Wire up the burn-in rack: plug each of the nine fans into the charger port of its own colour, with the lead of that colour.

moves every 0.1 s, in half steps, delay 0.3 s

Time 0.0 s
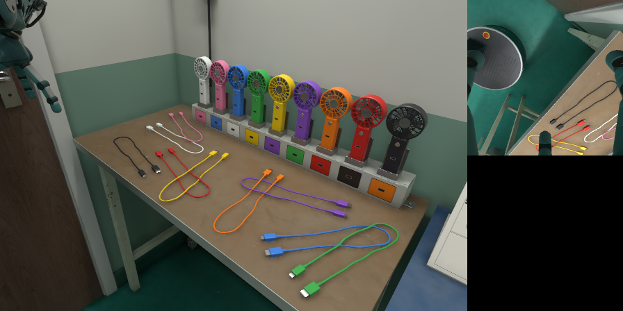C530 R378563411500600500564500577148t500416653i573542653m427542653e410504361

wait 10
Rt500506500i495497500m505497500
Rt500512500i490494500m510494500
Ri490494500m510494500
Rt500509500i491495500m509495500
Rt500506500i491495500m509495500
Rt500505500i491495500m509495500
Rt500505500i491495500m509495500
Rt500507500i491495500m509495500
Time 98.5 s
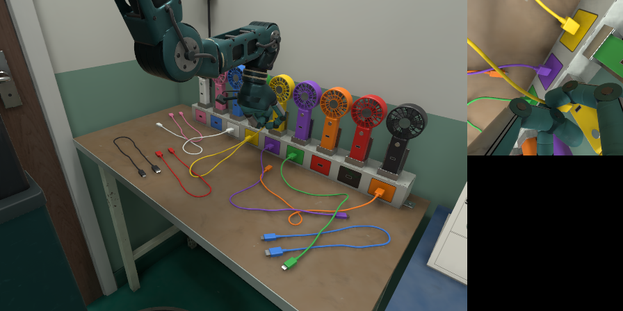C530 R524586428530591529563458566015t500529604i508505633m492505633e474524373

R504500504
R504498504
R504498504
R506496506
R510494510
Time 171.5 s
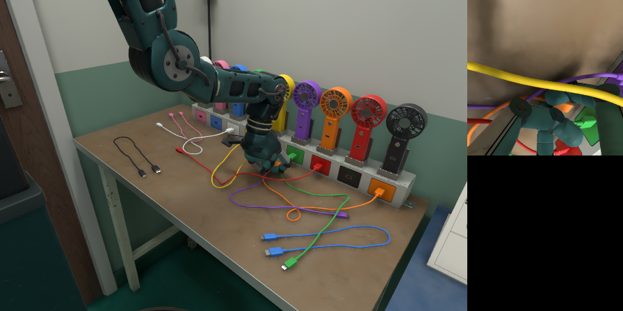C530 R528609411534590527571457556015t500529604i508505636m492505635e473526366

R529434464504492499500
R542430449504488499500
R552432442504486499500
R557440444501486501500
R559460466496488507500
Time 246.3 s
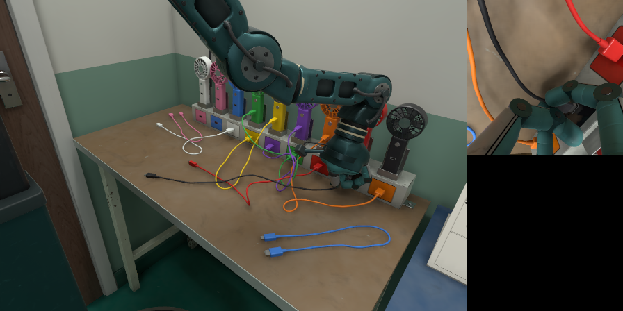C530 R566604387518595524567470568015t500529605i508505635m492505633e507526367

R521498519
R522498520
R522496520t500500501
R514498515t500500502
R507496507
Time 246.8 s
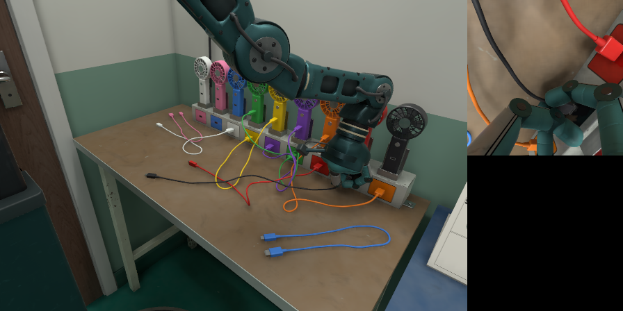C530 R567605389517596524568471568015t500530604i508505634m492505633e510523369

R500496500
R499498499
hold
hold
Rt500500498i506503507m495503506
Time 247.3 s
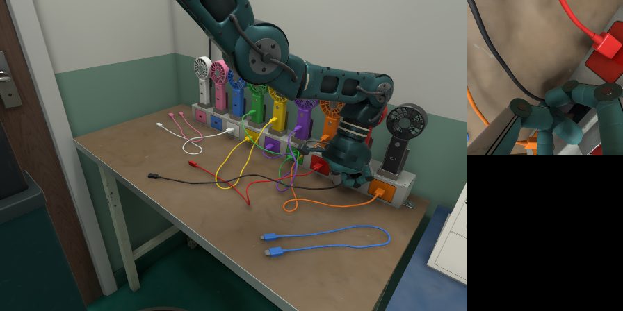C530 R568605389518595524567470568015t500529607i508505634m492505633e509523369

Ri515509510m485509510
Rt500500499i516509509
Rt500500501i517510508m484509508
Ri507504506m494504506
Ri495497503m505497503
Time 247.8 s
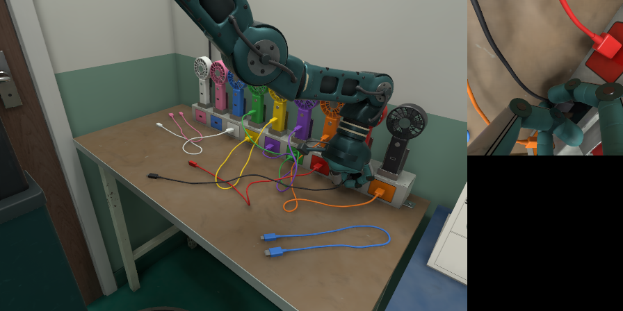C530 R567604389518595524567470568026t500530605i515509640m485508639e509524368

Rt500500501i492495503m508495503
Ri492495502m508495502
Ri496498503m504498503
Ri499500503m501499503
Ri501500503m499501504
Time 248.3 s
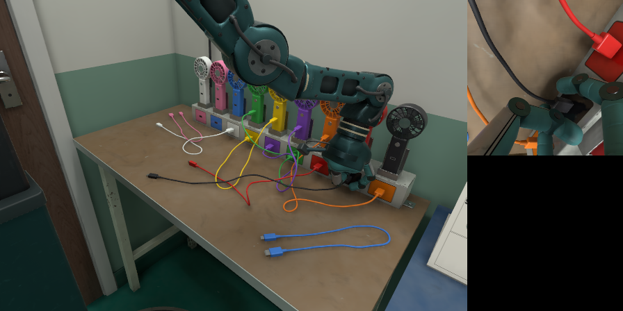C530 R568604389518595524567470568033t500530606i520511648m481511647e509524368

Rm498501503
R499496499t500489512i513508500m486508501
R497482497t500463528i512507490m487507490
R494468494t500457528i508504485m492505485
R483460485506500494500i501501487m498501487
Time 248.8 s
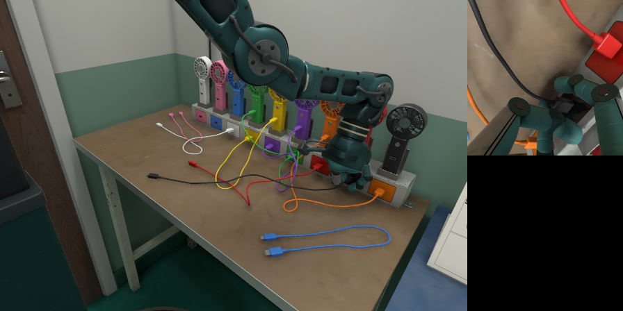C530 R568604389518595524567470568032t500529607i519511652m481511652e509524368

R469460477513498488500i495497493m505497493
R447462465519492482500t500495501i492496497m508495497
R430464461522486479500i491495499m509495499
R413474467519474485500i489494500m511494500
R403486476513462490500t500504497i497498497m503498497
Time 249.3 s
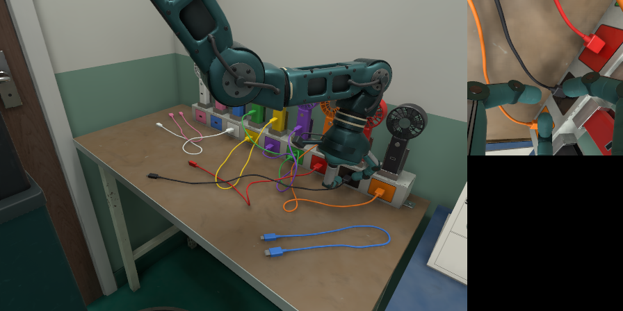C530 R563596385523593530565463566032t500486637i525515637m475515637e500531364

R397498485506452494500t500499500i499500500m501500500
R397504493503448497500t500499501i497498500m503498500
R397504499500446500500t500502498i491495496m509495496
R399504504497444500500t500499500i500500501m500500501
R402504510496442498500t500501500i499500500m501500500
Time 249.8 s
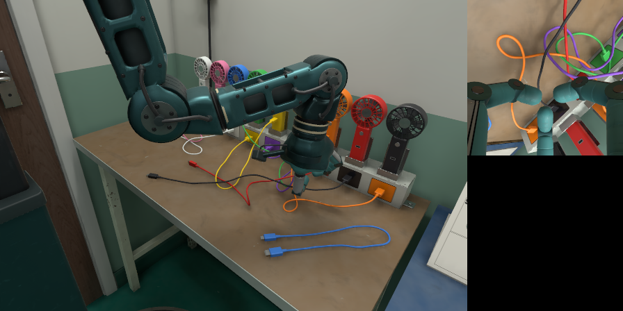C530 R537591379517586549534448578019t500485636i517510636m483510636e468543354

R406504517497442500500t500498502m498501503
R409504520500442500500i500500501m500500501
R412504520504442502500
R415504518511444503500
R417504518518446505500
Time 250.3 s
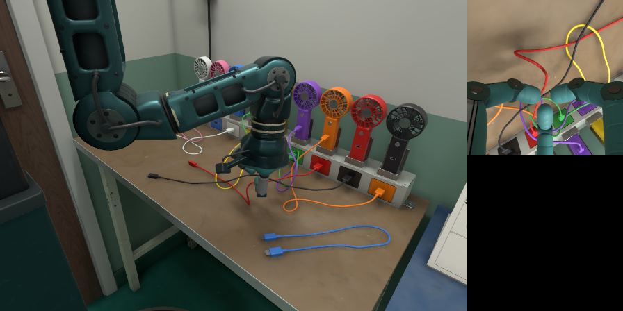C530 R513592381495587550495450587014t500485636i514508636m486508636e454544351

R422506519522448509500
R423506521524450513500
R424506525519450512500
R426504529514446509500
R428502535503446500500
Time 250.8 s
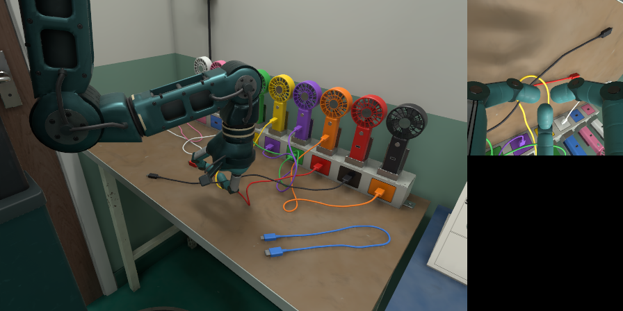C530 R490593386466579551459439567015t500485636i514508636m486508637e441542347

R434502541495446491500
R439502544489450480500
R447500542487454471500
R457500533489464471500
R468500525493474479500
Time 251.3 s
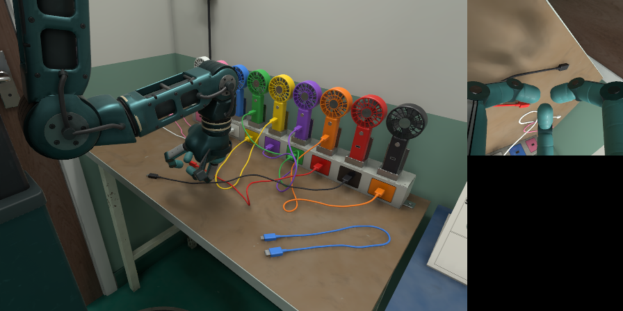C530 R471594394444577531433436539015t500485636i514508636m486508637e441542340

R480500516496484484500
R486500511497490489500
R491500505499494496500
hold
hold
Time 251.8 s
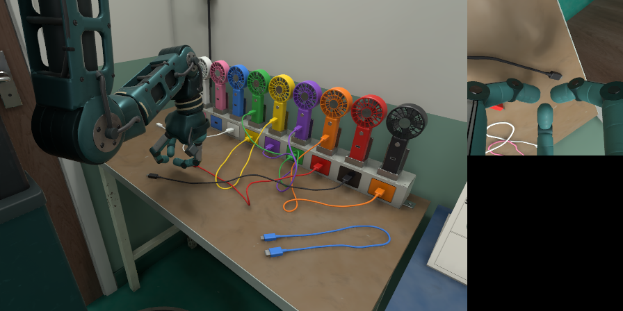C530 R462594401457590511413456523015t500485636i514508636m486508637e451542336

R500500500500500500500t500500505
Rt500509508
Rt500515500
Rt500522487
Rt500523482
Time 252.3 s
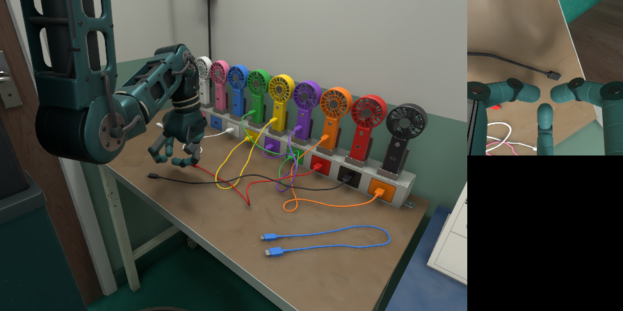C530 R462594401457590510413456522015t500485639i514508636m486508637e451542336

Rt500521481
Rt500518482
Rt500516482
Rt500511486
hold
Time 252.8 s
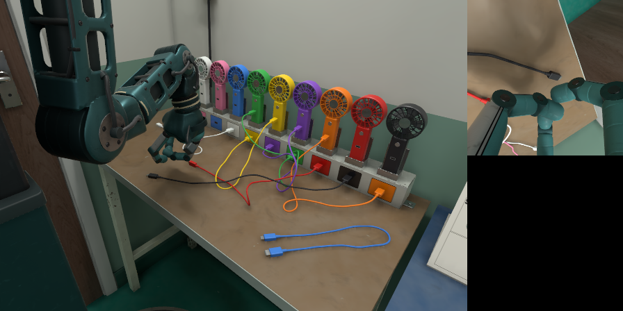C530 R462594401457590510413456522017t500519620i514508637m486508637e451542336

hold
R497508500
R493516501
R489526503500502500500
R486534502t500500499
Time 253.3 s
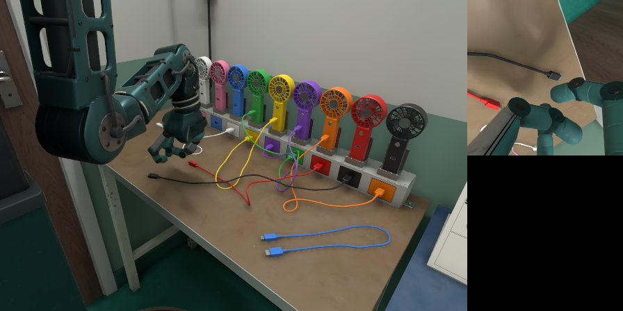C530 R462595401457590511413456522024t500529606i514508637m486508637e451542336

R484542504t500499498
R484544504499502499500
R486538502t500500499
R489528503
R494522503t500500501
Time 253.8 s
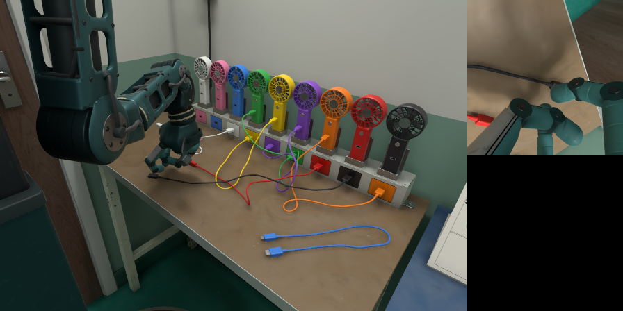C530 R458603401458590511413456523024t500529605i514508637m486508637e452542335

R499518501t500500502
R497512500
R493506501
R491502503
R494500503t500500498
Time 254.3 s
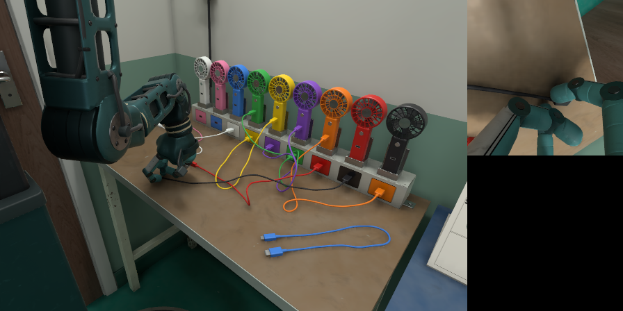C530 R456610402458590510413457524024t500529606i514508637m486508637e453542336

R496500501
hold
hold
hold
Rt500500501i492495502m508495502
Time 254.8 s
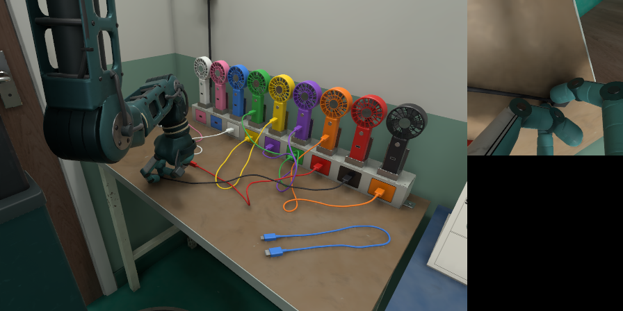C530 R455610402458590511413457523023t500529604i513508636m486508636e454542336

Ri487492489m513492489
Rt500500502i487492488m508495501
Ri490494488m512493491
Rm513493487
Rt500500498
Rm512493488
hold
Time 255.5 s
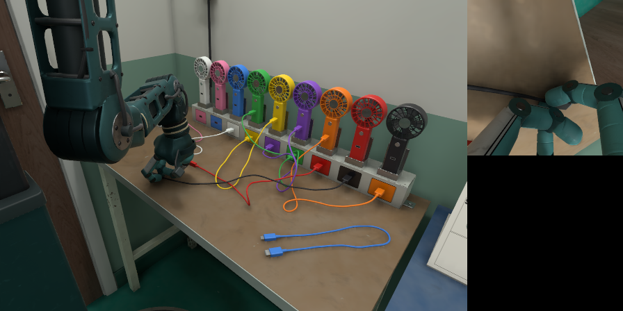C530 R455610402458590511413457523015t500529606i508505635m492505635e454542336

Rm512493490
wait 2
R500496500
R500492500
R500484500
R501474499
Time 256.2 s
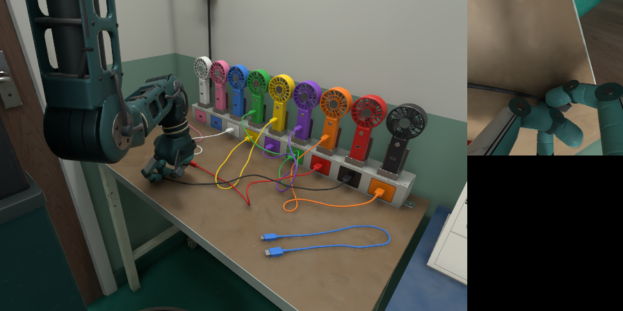C530 R455610402458590511413457523015t500529604i509505634m493504633e454542336

R509458497501504499500
R517444495500510497500
R544444486499522496500
R570454475497536494500
R589470468499546499500
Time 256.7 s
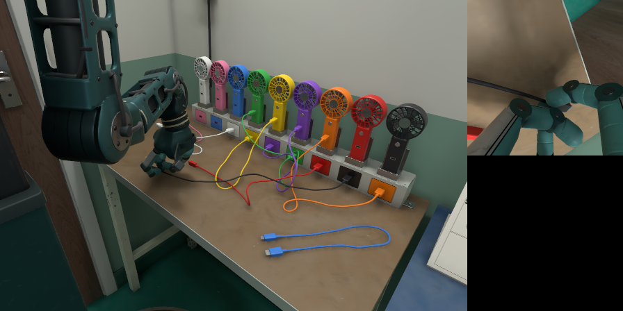C530 R456604402459590511413457524015t500529604i509505634m493504633e453542335

R596480467501550501500
R600488466504550504500
R601490467506550506500
R601490467504552504500
R600488469503552503500
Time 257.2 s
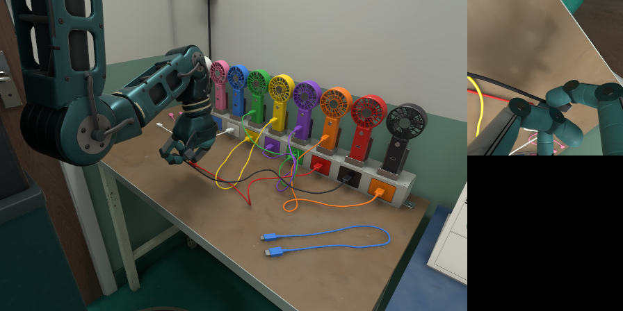C530 R474594396466591523424458551015t500529604i509505634m493504633e446542336

R600488466501550501500
R598488467503550500500
R598490467503550500500
R598488467503552500500
R598488467503550500500
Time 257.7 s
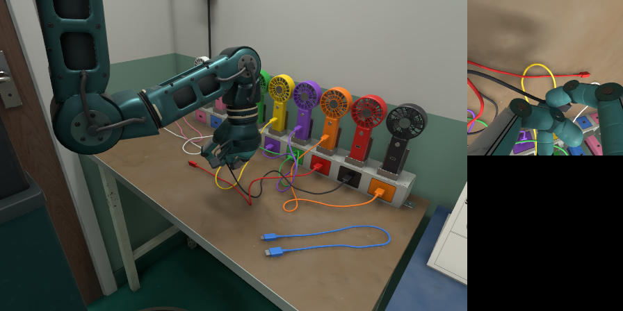C530 R500591388477588541456453577015t500529604i509505634m493504633e448543348

R597488469503550500500
R597488469504550499500
R597488469504550499500
R597488469504552499500
R596488470504552499500
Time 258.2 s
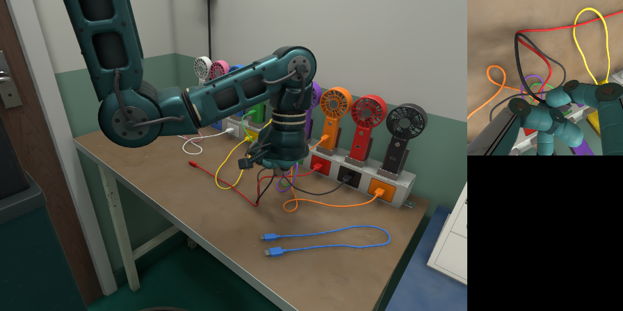C530 R526588380497586550495450586015t500529604i509505634m493504633e464544353

R596488470501550499500
R598488470497550500500
R598490476494548503500
R597494483489546505500
R581502498483534511500
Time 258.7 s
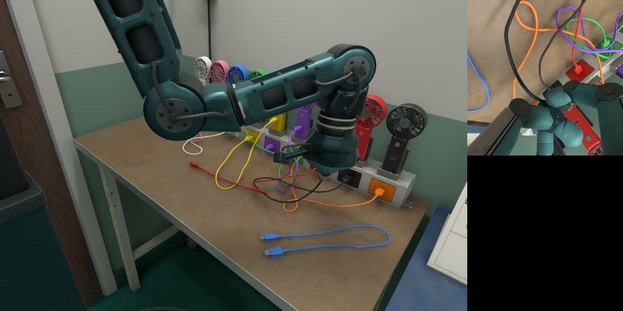C530 R552585372521584549533446578015t500529604i509505634m493504633e481540353

R560508514481520515500
R539510524484508515500
R523508522488502511500
R514506515491500505500
R508502509494500503500
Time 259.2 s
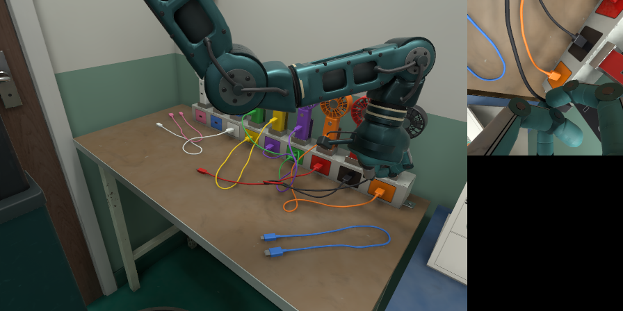C530 R575584369529591531561458567015t500529604i509505634m493504633e503530357

R504500504
hold
hold
hold
R504498504500498500500
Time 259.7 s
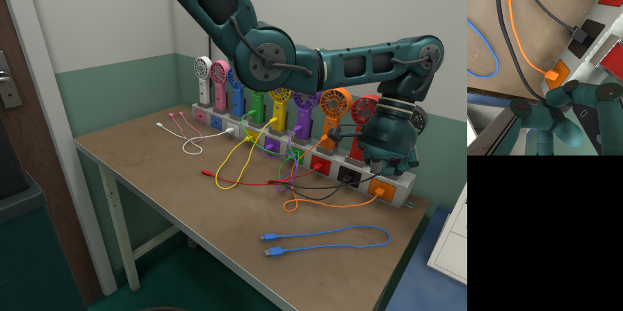C530 R579586373524594524564467569015t500529604i509505634m493504633e511523361

R510496507499494501500
R514494509499492501500
R514494509497494500500
R511496509
R510498507
R506498506
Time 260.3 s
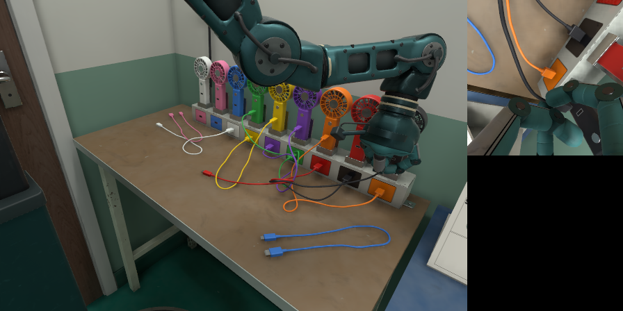C530 R580585374522595524562467572015t500529604i509505634m493504633e513521362

R506498506
R506500506
R504500504
R503500506
R507498507
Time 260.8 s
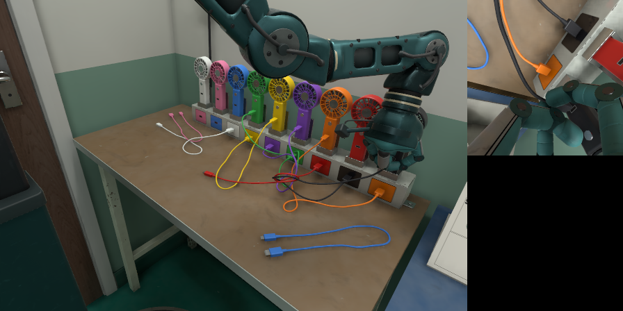C530 R583584376522595523561468573015t500529604i509505634m493504633e516518363

R511498512
R514498515
R518498519t500500502
R521498522
R519496520501498499500t500500499
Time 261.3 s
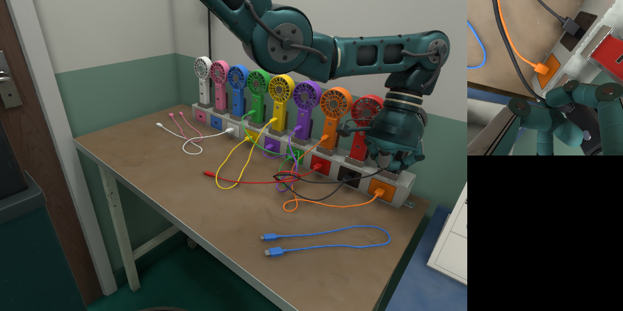C530 R583585377522595523561468572015t500529604i509505633m493504633e517517364

R514496514
R507498507
R499500501
R499500499
hold
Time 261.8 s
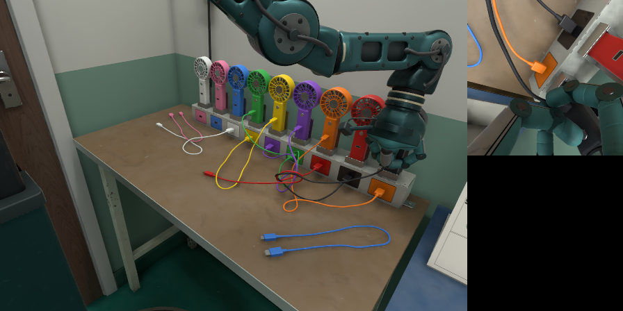C530 R584584377521595523561468573015t500529604i509505633m493504633e519515365

R499500501
hold
Rt500500503
hold
Rt500500499
